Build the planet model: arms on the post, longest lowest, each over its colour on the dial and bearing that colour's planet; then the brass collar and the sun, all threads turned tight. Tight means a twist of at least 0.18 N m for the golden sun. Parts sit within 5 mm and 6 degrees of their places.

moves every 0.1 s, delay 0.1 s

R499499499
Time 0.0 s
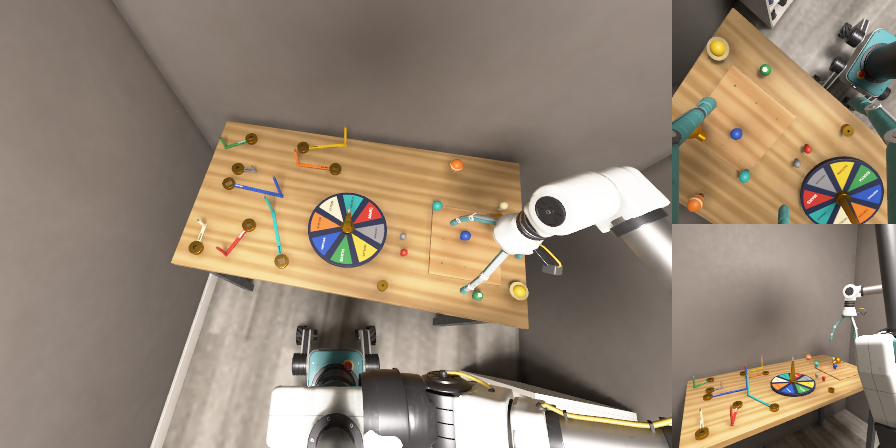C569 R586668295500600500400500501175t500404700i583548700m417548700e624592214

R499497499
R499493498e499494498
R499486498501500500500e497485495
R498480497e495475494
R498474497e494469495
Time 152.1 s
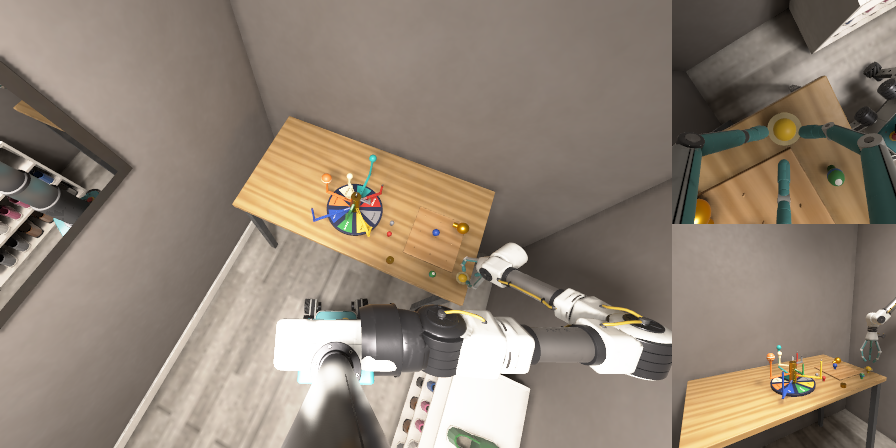C569 R636794307500600500401500489043t500472699i524513699m476514700e644652246

R498533501
R498522499
Rt500502500i498499500m503498499
Rt500505500i496498500m505497499
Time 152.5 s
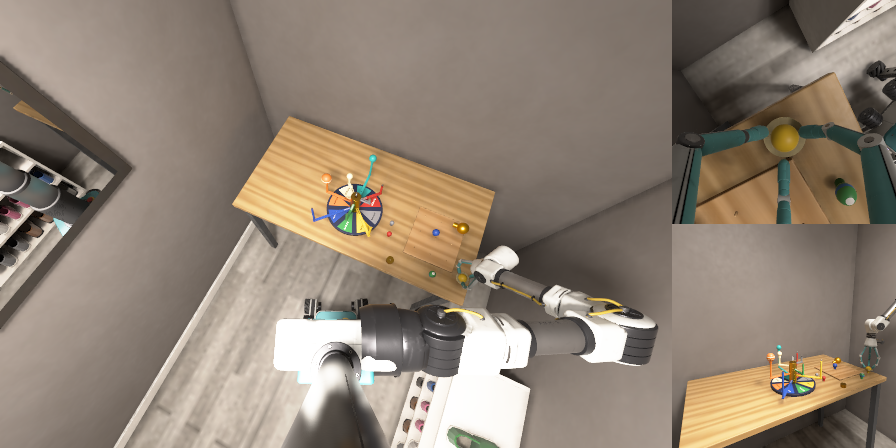C569 R635805307500600500401500488043t500472699i524513699m476514700e644659251

hold
Rt500505500i496498500m504498500
Rt500504500i496498500m503498500
Rt500504500i496498500m503498500
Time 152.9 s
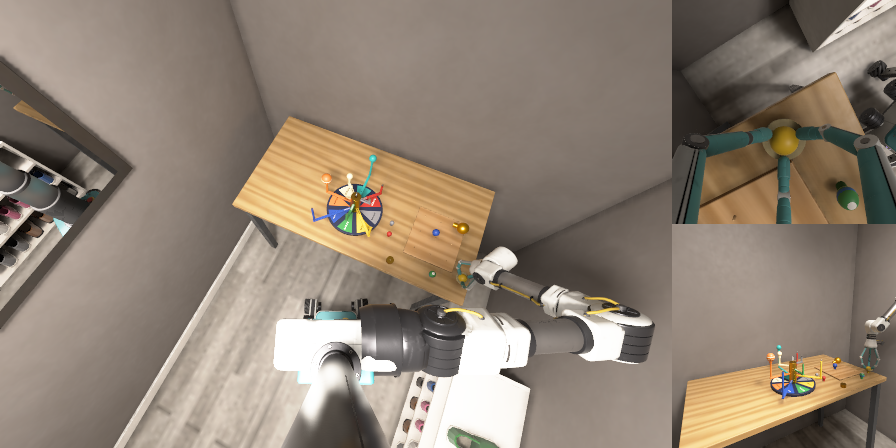C569 R636806307500600500401500489030t500479699i519511699m481511699e644659251

Rt500504500i496498500m503498500
Rt500501500i499499500m501500500
Rt500508498i490494497m510495497
Rt500515494i480488492m520489492
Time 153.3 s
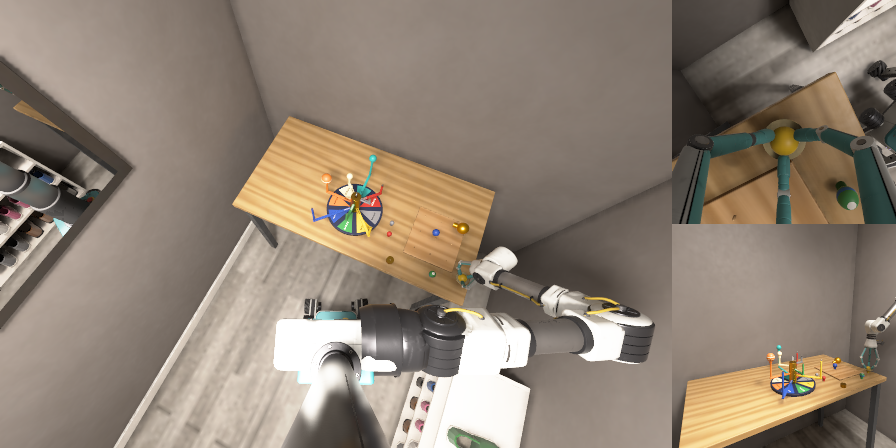C569 R636806307500600500401500488027t500481700i517510700m482510699e644659251

R499497499t500520492i474485488m526485489
R498489500
R494478502t500517494i475485489
R480466508
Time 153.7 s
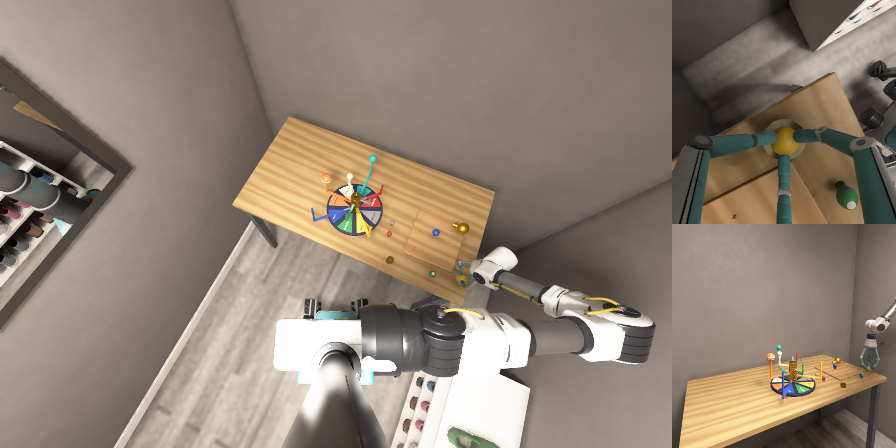C569 R635804307500600500401500488023t500484698i515510699m484509699e644658250

R464458516
R449456524
R440457527
R436460529
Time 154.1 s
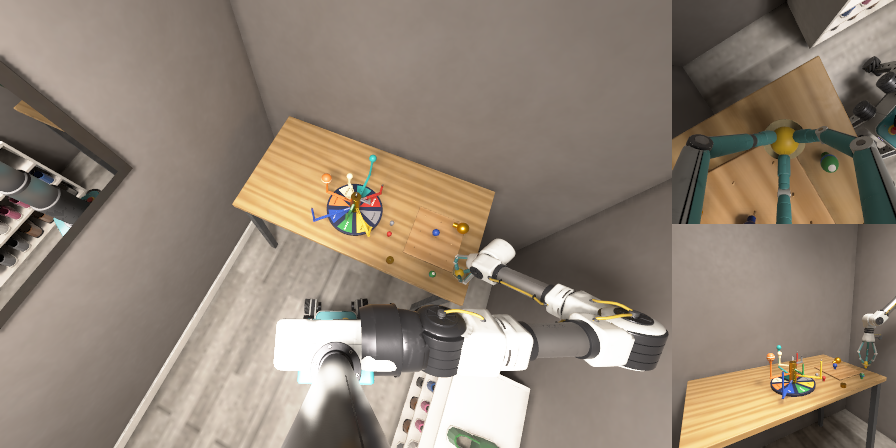C569 R624791313500600500401500489023t500484698i515510699m484509699e644655250

R434462530
R432464531
R432465532
R431466532e493522539
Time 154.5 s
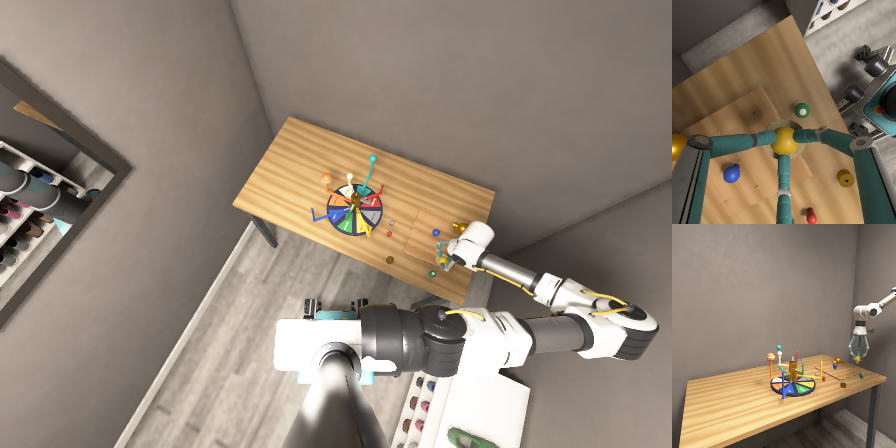C569 R605781322500600500401500489023t500484698i515510699m484509699e644659255

R432466532
R432467532
R431467531
R431468532
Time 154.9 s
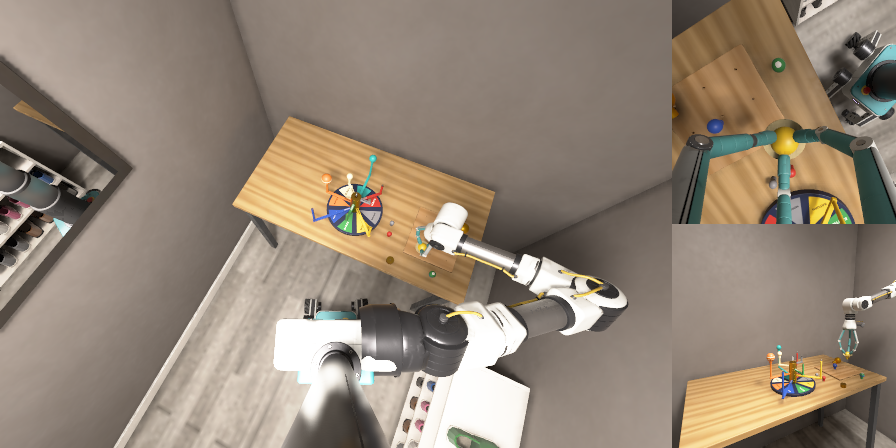C569 R583770333500600500401500489023t500484698i515510699m484509699e641668269

R430469532e473518561
R430470532t500516495i475484489m525487490
R430472532
R430475532
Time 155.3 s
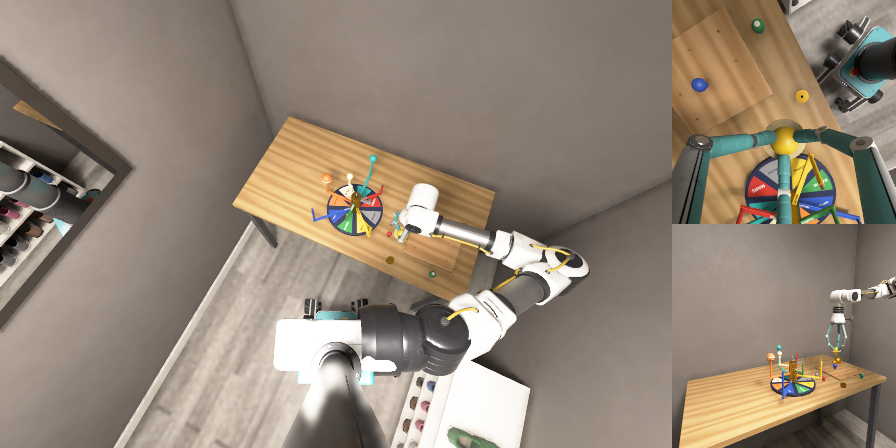C569 R558759345500600500401500489023t500483698i515509699m484509699e629676295

R432480531
R445492525
R461503517
R479507508
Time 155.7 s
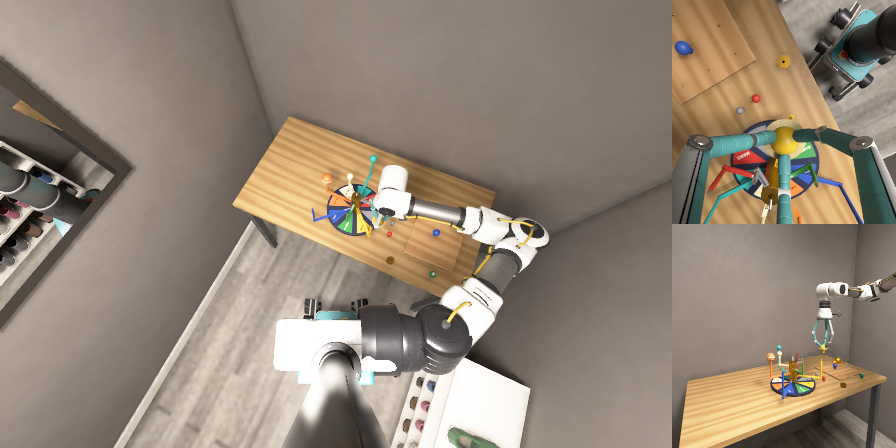C569 R538754355500600499401500488023t500483698i516509699m484509699e616680311

hold
hold
R499500499
hold
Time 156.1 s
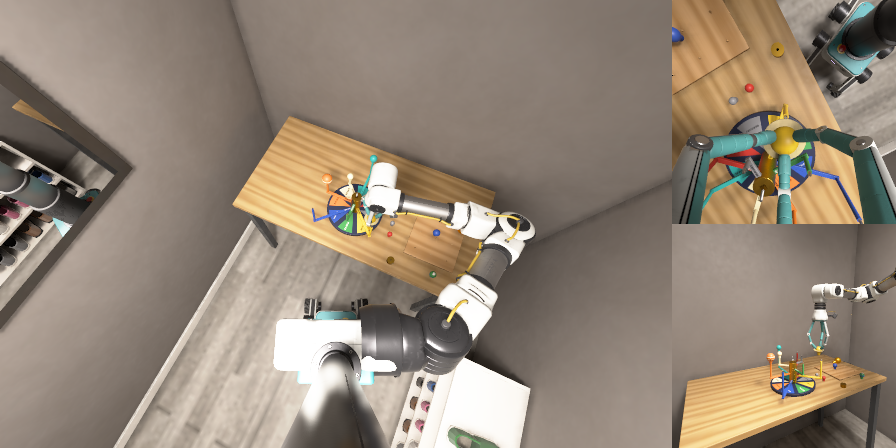C569 R534755356500600500401500489023t500483698i516509699m484509699e615681312

hold
hold
R502504493
R504510488
R504514487
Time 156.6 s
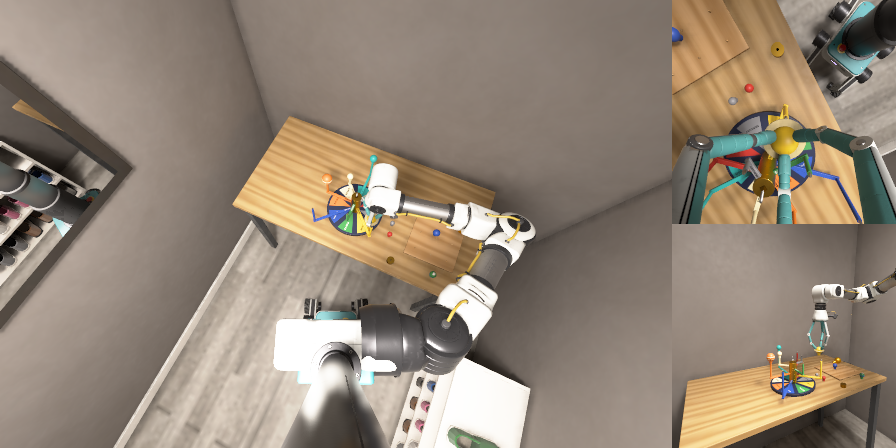C569 R535756356500600500401500488023t500483698i516509699m484509699e615681312

R502515491
R500512495i474485488m525487489
R499509498
R499507499
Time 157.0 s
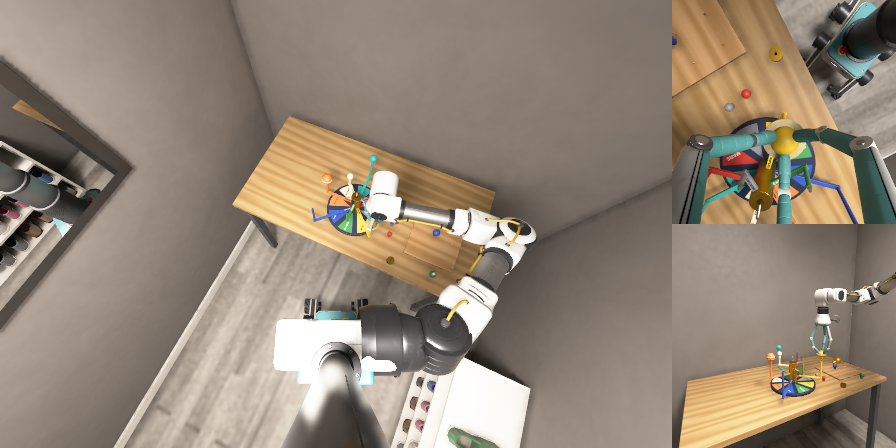C569 R536761353500600500401500488023t500483698i516509699m485509698e616684309

R499506498
R500506496502500501500
R501507492504500501500
R503509490506500502500
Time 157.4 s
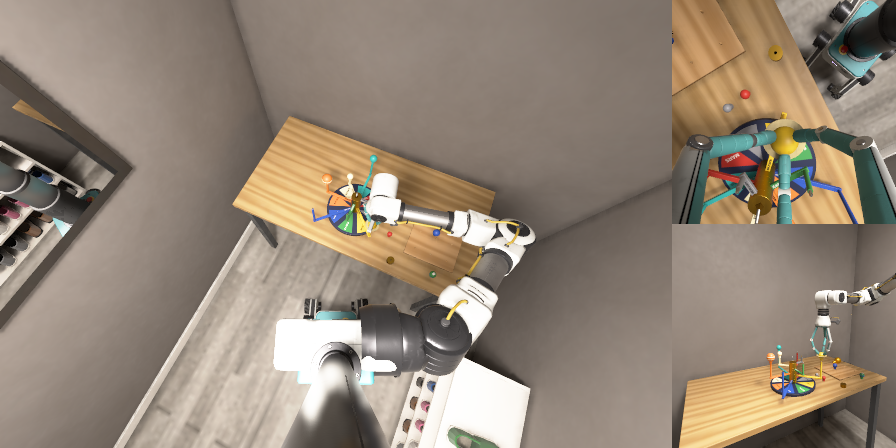C569 R536763353499600501401500488023t500483698i516509699m485509698e616685309

R503510488506500502500
R503510490
R501510493503500501500
R500510495
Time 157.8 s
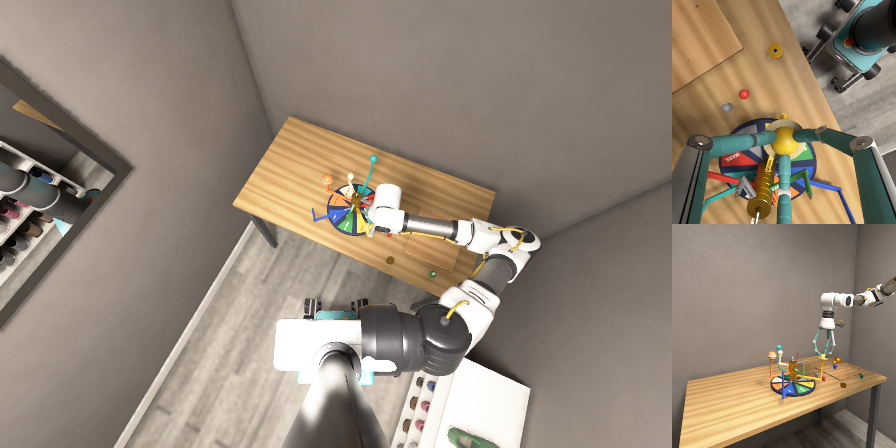C569 R537767350497600507401498488023t500483698i516509699m485509698e620686304

R500509497
R500507498
hold
R499503499t500516495i474486489
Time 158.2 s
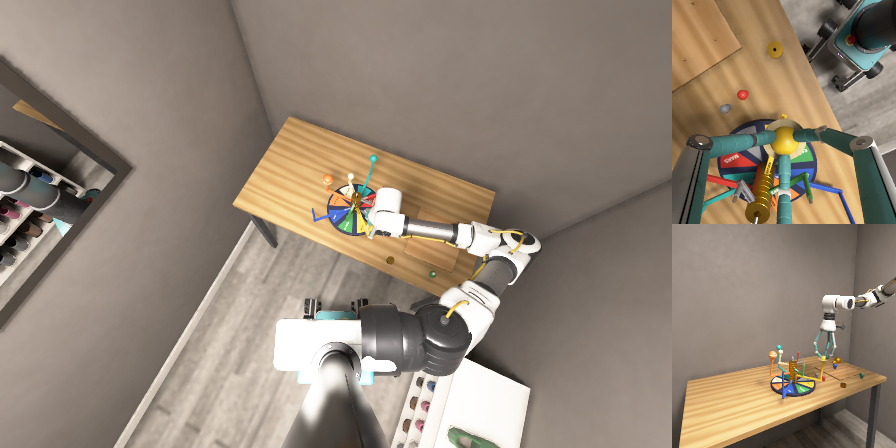C569 R537768350497600508401498488023t500483698i516509699m485509698e620687303

R499503499
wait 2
R498498503497500499500
R496493507495500498500
R495489511494500497500
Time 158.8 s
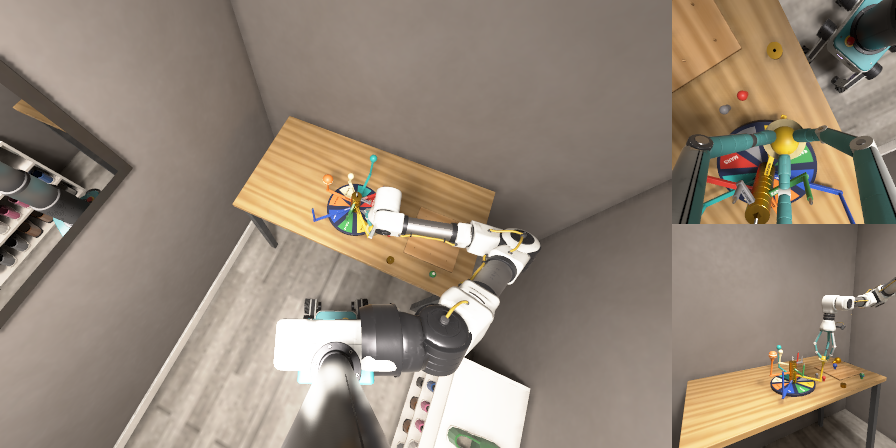C569 R537768351498600505401498488022t500483698i516509699m485509698e619687305

R495488512494500497500t500512497i480490492m518490493e490490517
R496489508t500504499i493496498m506496498
R497492504t500499500i501500500m499500500
R498494501i501501500m499501500
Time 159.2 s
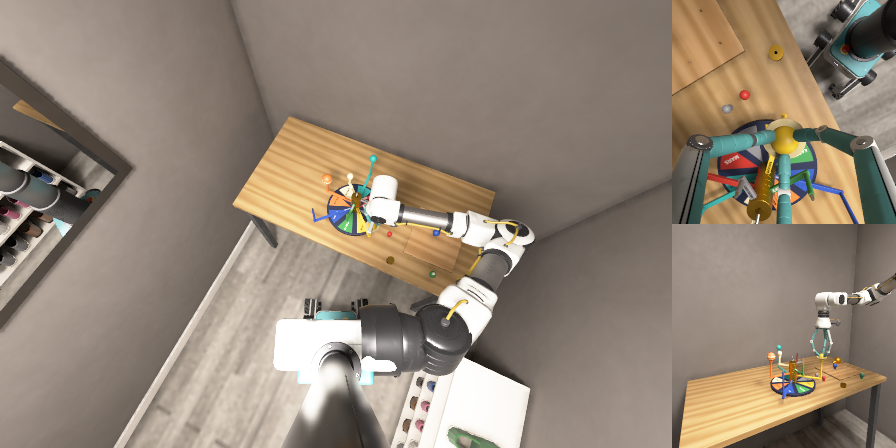C569 R536765353500600500401500488024t500482699i517509699m484509699e616685309

R500493500t500499500i501501500m499501500
R506487500t500498500i501501500m499501500
R515482500t500494500i505503500m495503500
R535489501t500492500i507504500m493504500
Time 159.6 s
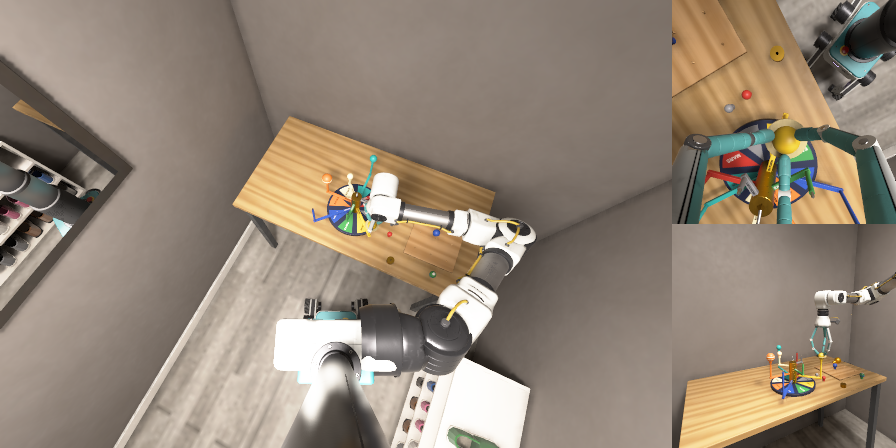C569 R538762354500600500401500488032t500478699i520511699m481511699e617683308

R555501502t500493500
R569513503
R574520504
R575523504500500500500t500499501m499500501
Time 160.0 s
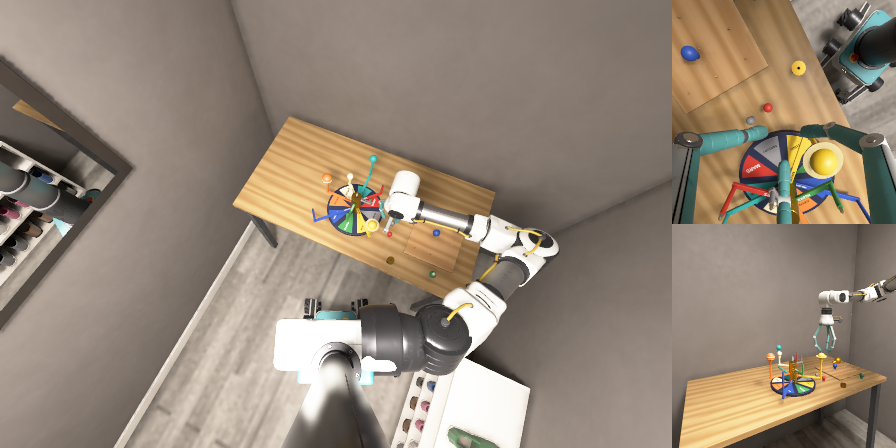C569 R555763355500600500401500488045t500471699i525515699m476515699e625680300

R574525504
R574526504
R574527504
R574528504e513490476
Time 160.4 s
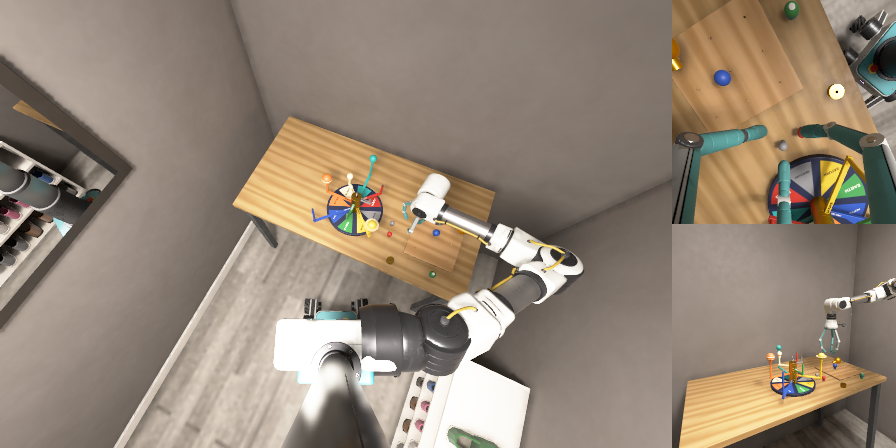C569 R582773357500600500401499488046t500470700i525515699m475515700e634676285

R573529504
R570532504
R565534504
R547534502
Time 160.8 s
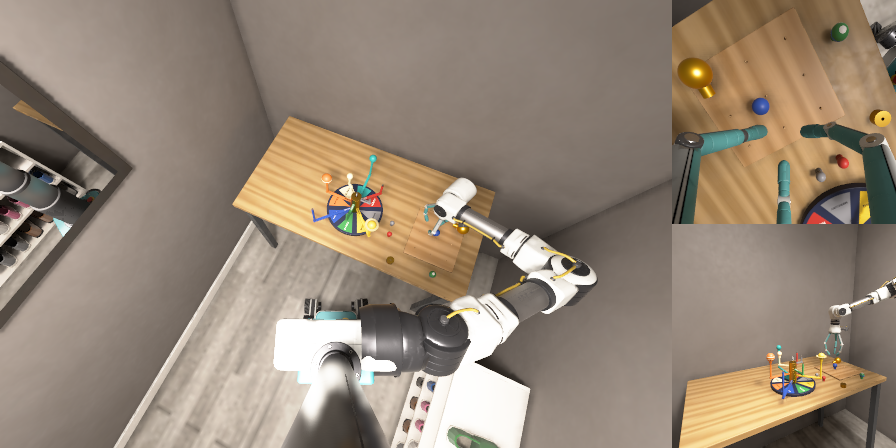C569 R606784359499600499401499488046t500470700i525515699m475515700e636674280

R529531501
R512520500
R504510499
R500502499
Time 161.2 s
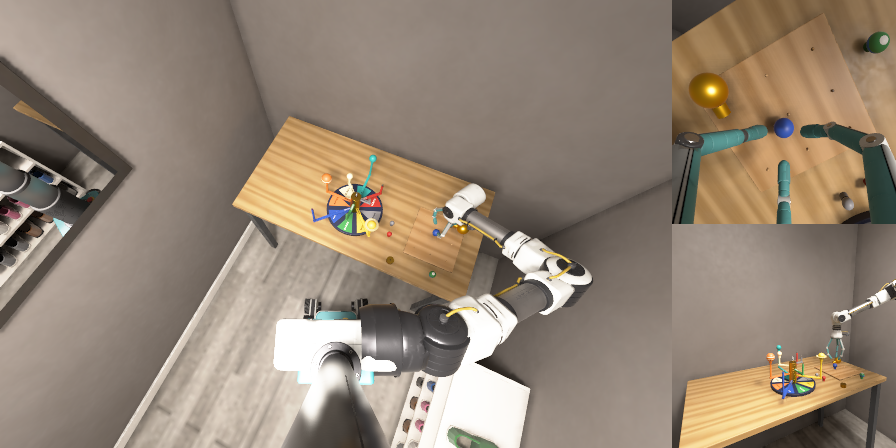C569 R613792359500600500401499488046t500470700i525515699m475515700e636676280

hold
hold
R498512499
R498525499
R498534498
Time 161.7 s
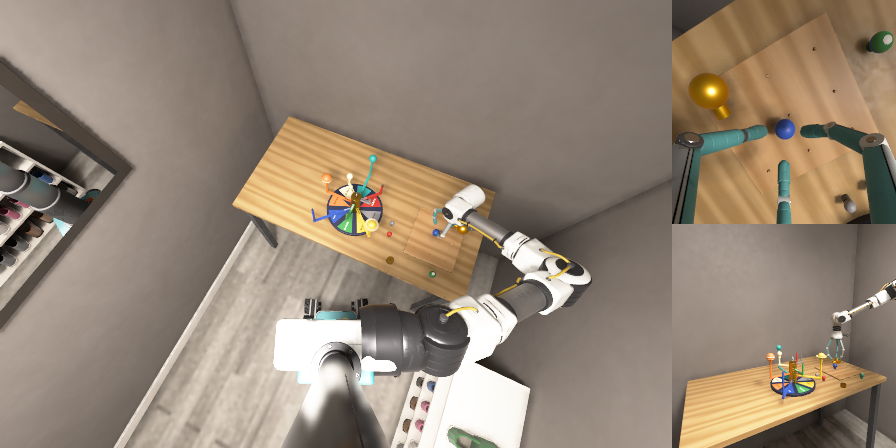C569 R613794359500600500401500488046t500470700i525515699m475515700e635677280

R498533499
R499522499
Rt500503500i498499500m503498500
Rt500506500i496498500m505497500
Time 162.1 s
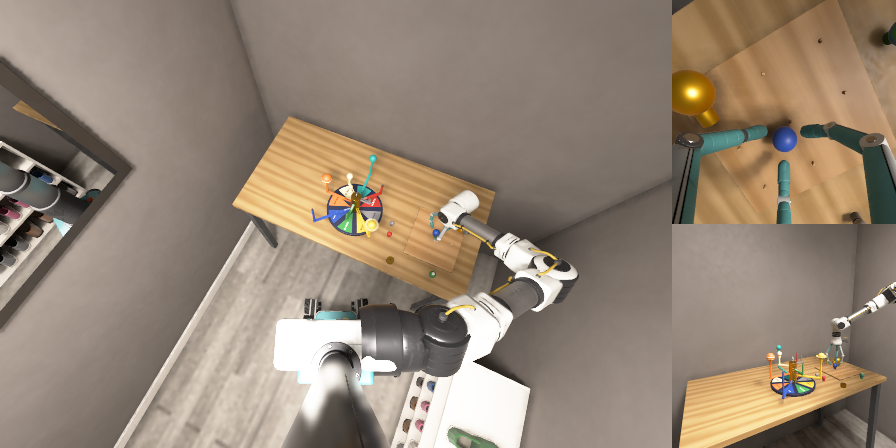C569 R613804359500600500401500488046t500470700i525515699m475515700e633682283

Ri496498500m505497500
Rt500506500i496498500m505497500
Rt500506500i496498500m505497500
Rt500506500i496498500m505497500
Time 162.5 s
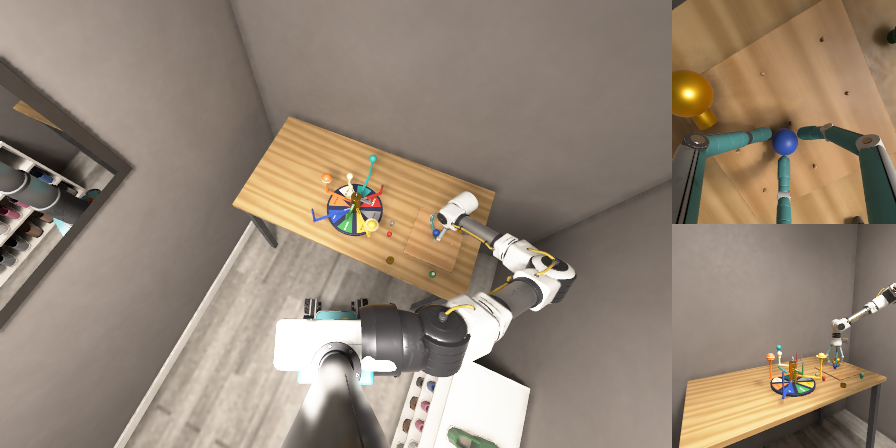C569 R613805359500600500401500488034t500477700i521512699m480511700e632683283

Rt500506500i496498500m505497500
R499499499t500501499i500499500m501499499
Rt500507497i492494497m509494496
Rt500514495i483490494m518490493
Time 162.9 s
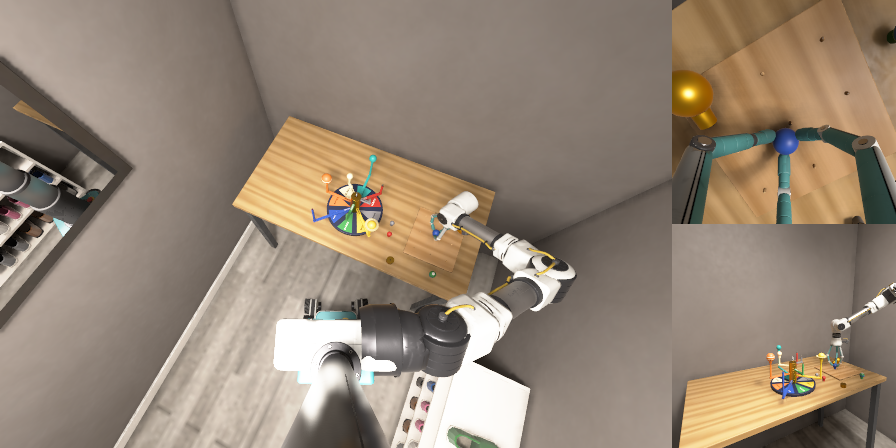C569 R613805359500600500401500488026t500482700i519511700m484509700e632683283

R498497499t500519494i477487491m523487491
R498487499
R496475499t500516494
R487457500
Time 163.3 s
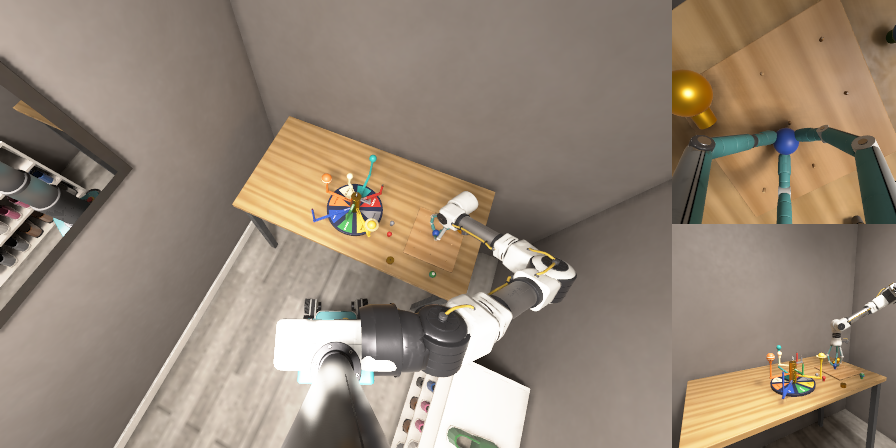C569 R613805359500600500401500488022t500484699i517510699m486509699e633682283

R474445502i477487491e508479496
R457441504e505481501
R444444505e500487509
R434451506
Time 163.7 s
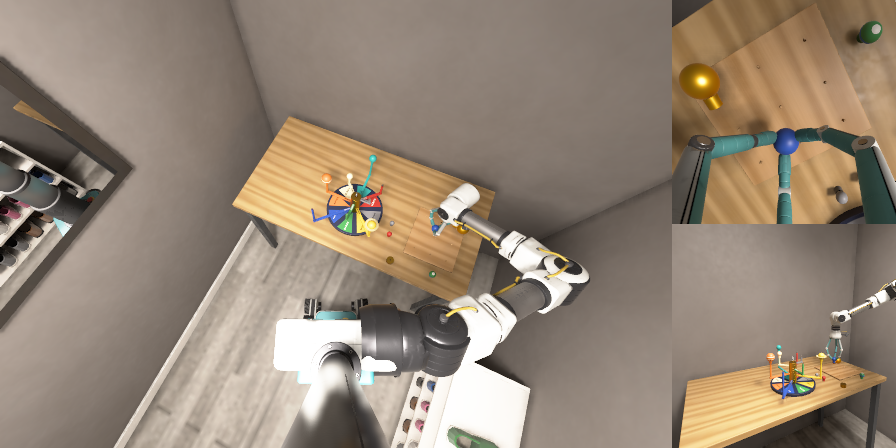C569 R606789360500600500401500488022t500484698i517511699m486509699e635676281

R428457507
R424463508
R422467507
R421470507
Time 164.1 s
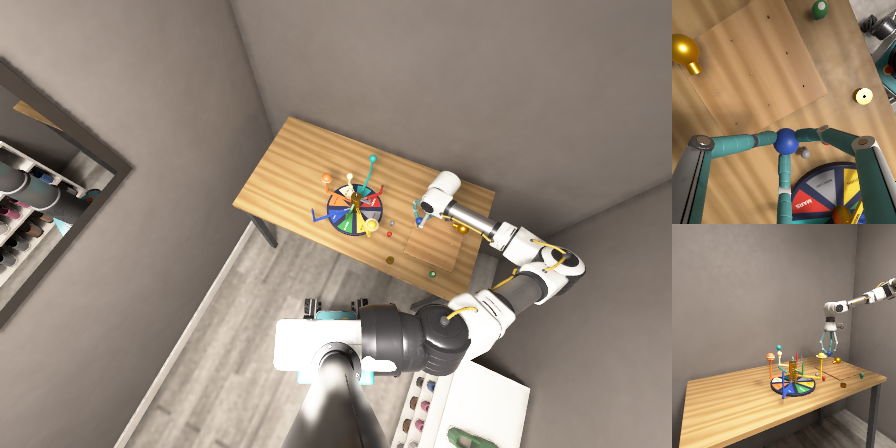C569 R584775362500600500401500488022t500484698i517511699m486509699e632676288

R420473507e471508542
R419475508e467507544
R419477508e462507546
R418478508
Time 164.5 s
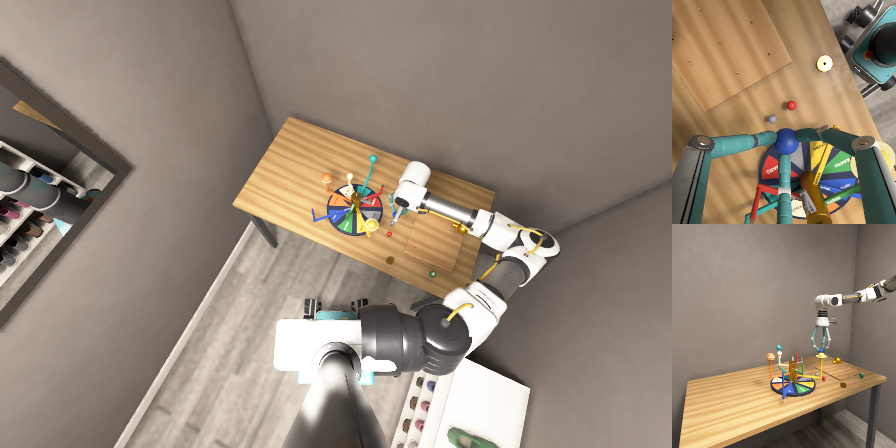C569 R558766365500600500401500488022t500484698i517511699m486509699e623679302

R418479508
R418479507
R418479507
R418481507
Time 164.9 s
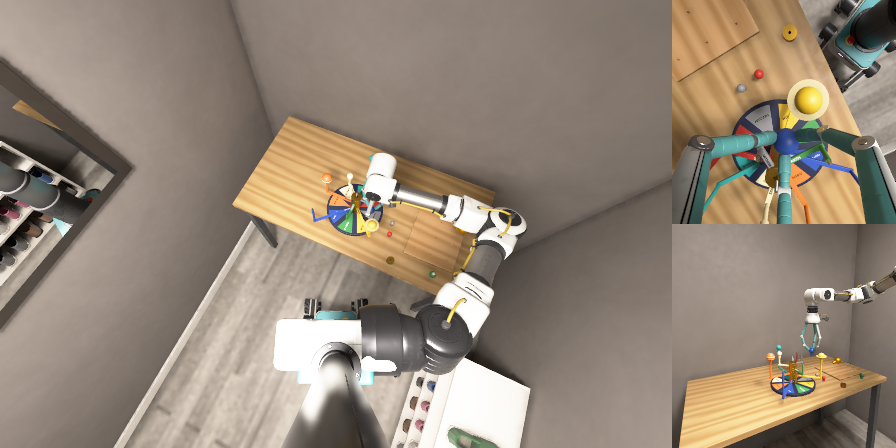C569 R531759368500600500401500488022t500484698i517511699m486509699e608682318

R417483508e438499537
R417485508
R417488508
R417494507
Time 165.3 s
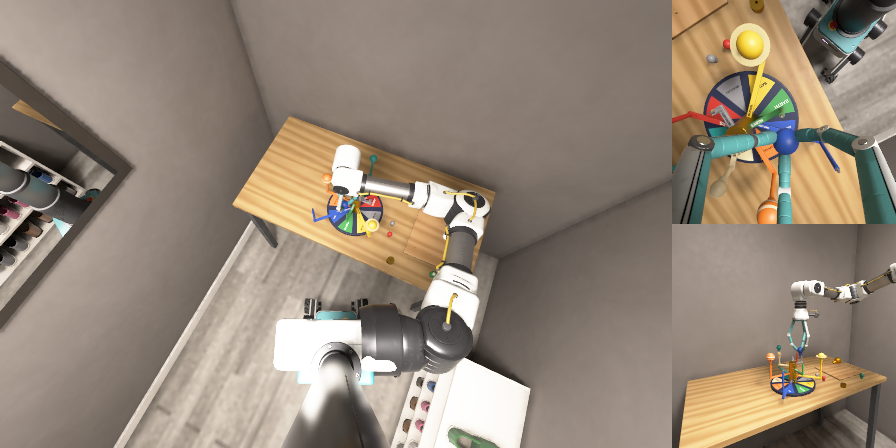C569 R502753371500600500401500488022t500484698i517511699m486509699e581682333

R422501507t500515496i476487490m522487491
R439512505
R460518503501500501500
R480516500
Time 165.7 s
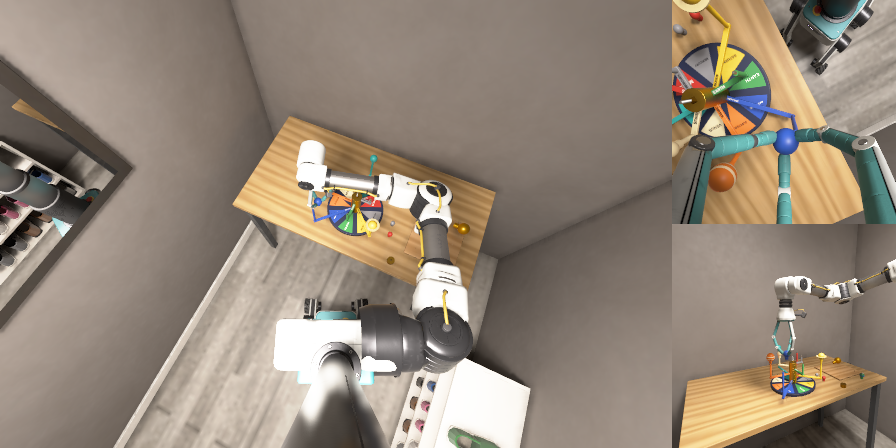C569 R480753373501600499401501488022t500484699i517511699m485509699e564683337

hold
R498503499
hold
hold
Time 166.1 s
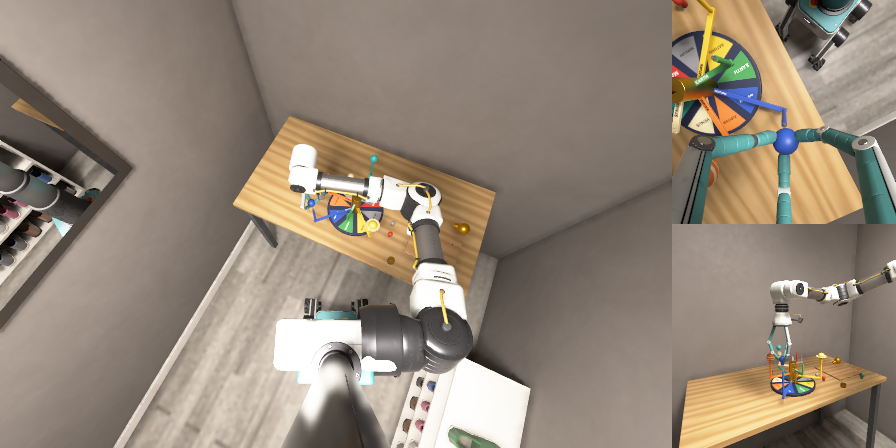C569 R476757374500600500401500488022t500484699i517511699m485509699e561685337

hold
R500506499
R500512498
R500516498
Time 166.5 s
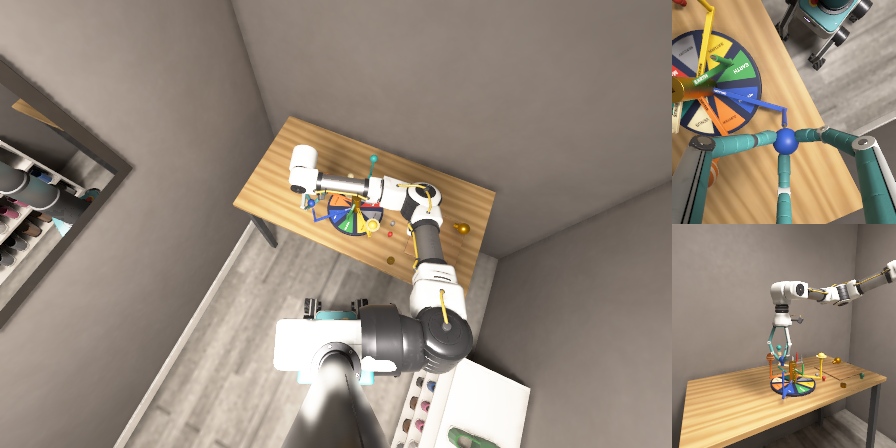C569 R476759374500600500401500488022t500484699i517511699m485509699e561686337

R500514499
R499511499
R499508499
R499507499
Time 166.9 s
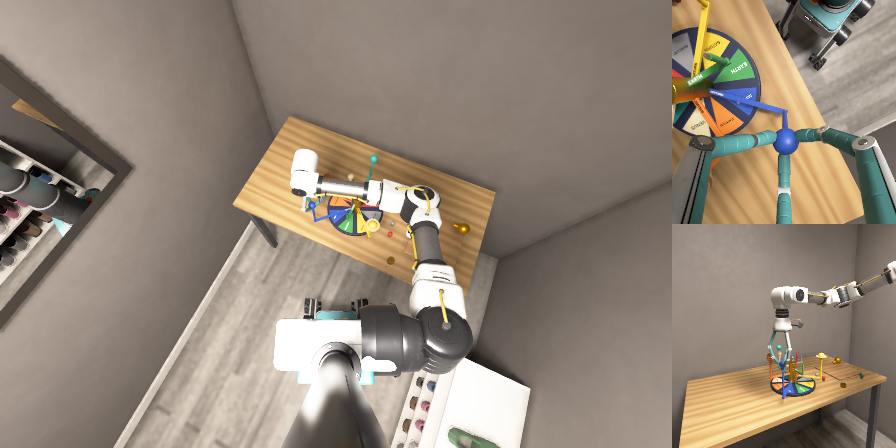C569 R476764374500600500401500488022t500484699i517511699m485509699e560688336

R499506499
R496508497501500498500
R492509496501500496500
R489511495502500495500
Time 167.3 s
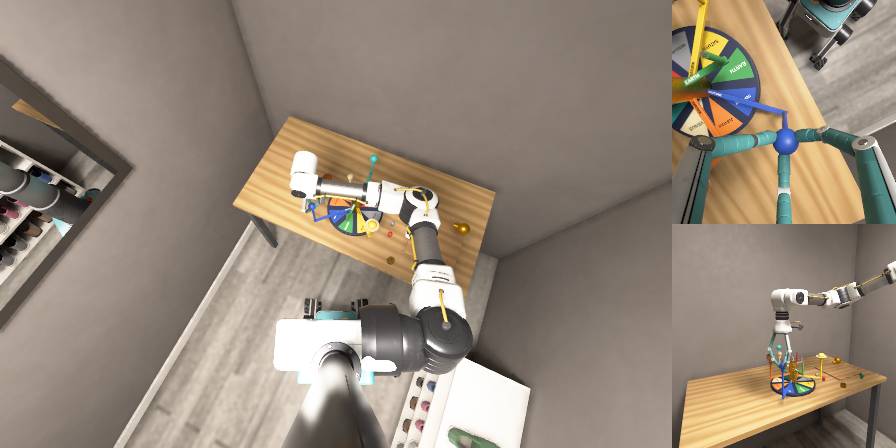C569 R475766374501600501401501488022t500484699i517511699m485509699e558689336

R488511495502500494500
R489512495502500495500i477487491m523489491
R492512496
R495512497501500498500
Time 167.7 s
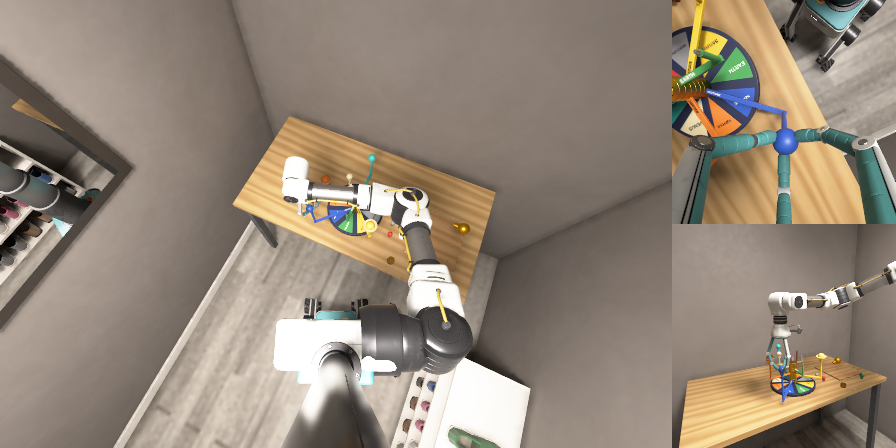C569 R472769373507600503401507488022t500484699i517510699m485509699e552690336

R497511497
R497509497
hold
hold
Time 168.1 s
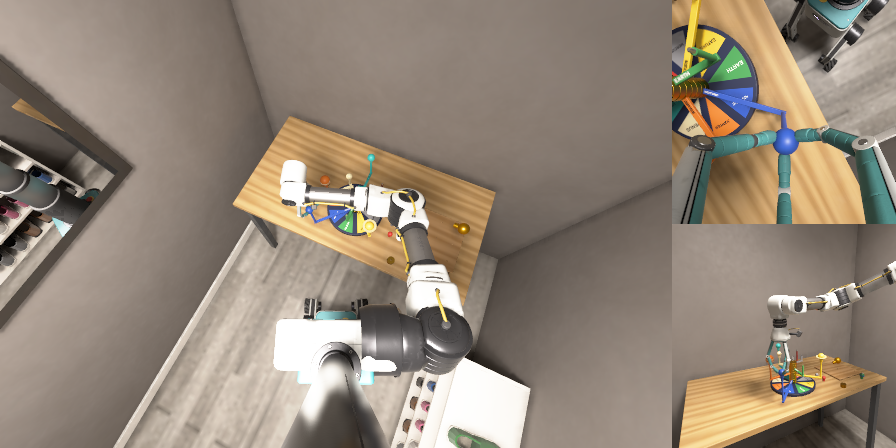C569 R472772373508600503401508488022t500484699i517510699m485509699e551691336

hold
R504497501499500502500e509496501
R509491502498500505500
R512486504498500506500
R513484504497500506500t500511497i483490494m517491494
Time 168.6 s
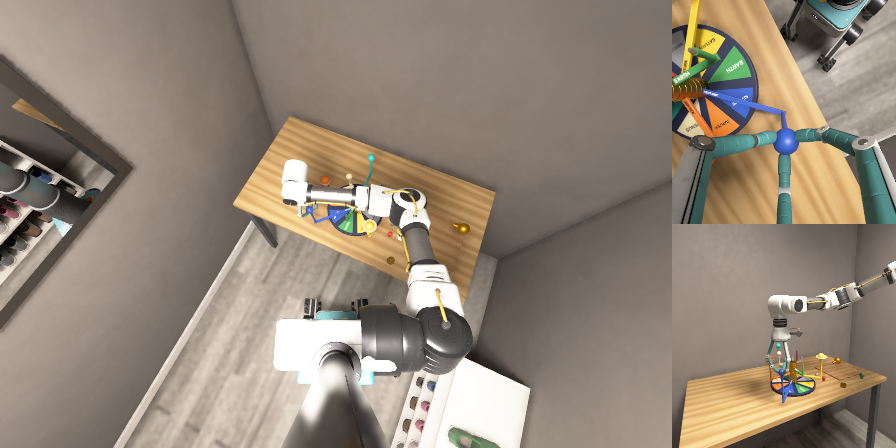C569 R474771373505600502401505488022t500484699i517511699m486509699e556690336

R509487502498500504500t500504499i494496498m506497498
R505491501t500499500i501500500m499500500
R501494499t500499500i501501500m499501500
R500492499t500498500i501501500m499501500
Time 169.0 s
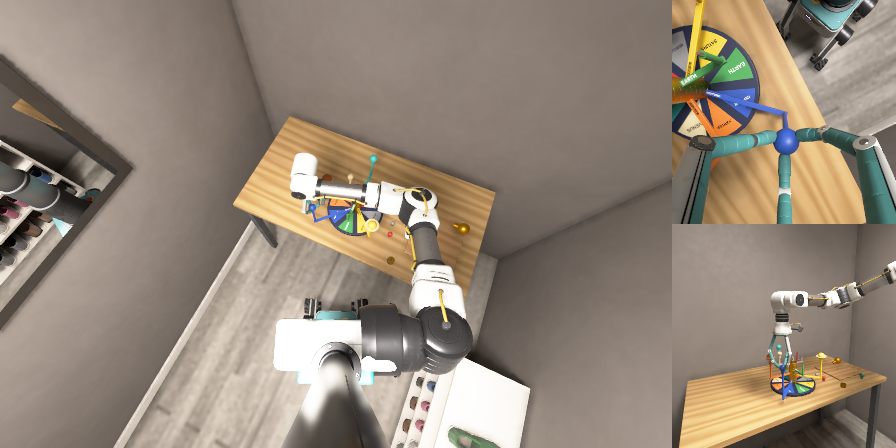C569 R476767374500600500401500488025t500483699i518511699m484510699e559689336

R502483495t500498500i501501500m499501500
R507474490t500493500i504502500m495503500
R522474475t500492500i506503500m493503500
R538482459i504501500
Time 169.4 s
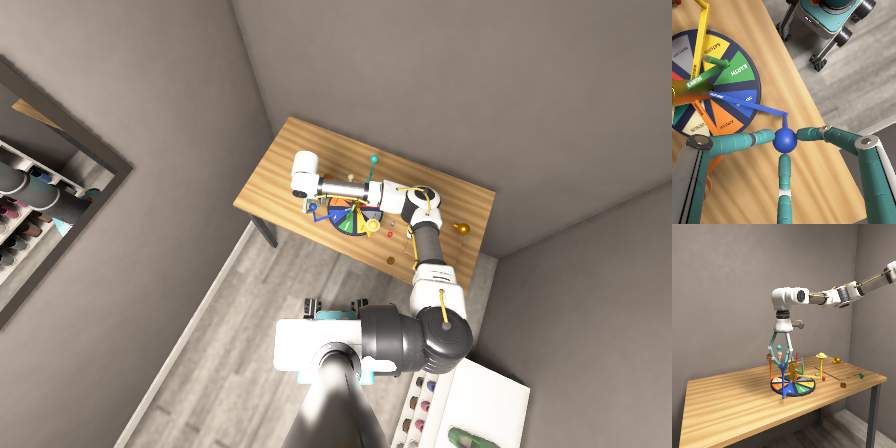C569 R478762372500600500401500488034t500477699i521513699m481512699e564687336

R551493448t500497500
R557501445
R560507446
R561511447e567504467
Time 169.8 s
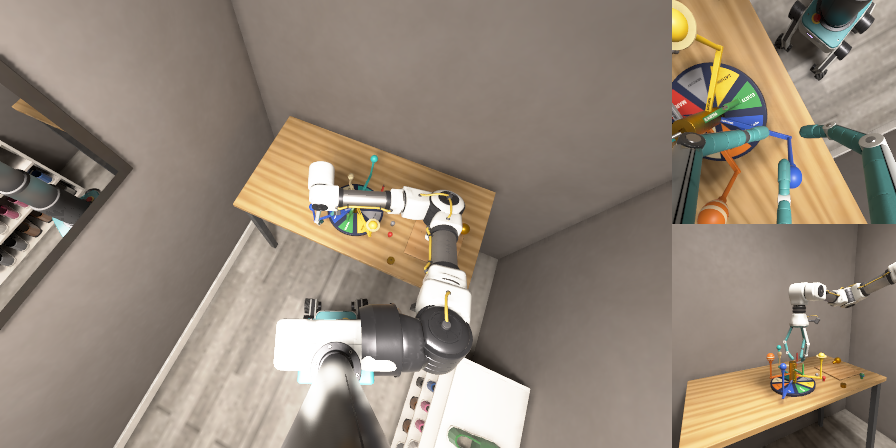C569 R494759356500600501401500488042t500473699i524514699m476514699e585690329

R562513449e567502462
R564515452e566499457
R565516455e565496452
R566517457
